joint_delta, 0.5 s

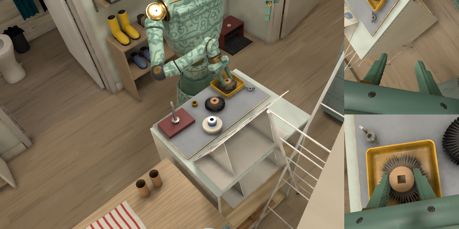R joints 57 31 -67 121 71 -115 -78, 470 -90 956, 51 9 -86, 18 -98 0, 42. L joints 97 76 -70 133 -107 90 -107, 396 237 1145, 33 -38 -87, -56 66 -50, 52. Torso joints 352. Base. Camera 1413 -801 2113, -61 23 -76, 52 84 -15

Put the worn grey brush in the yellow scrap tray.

R521503507510537477515518 B500500500
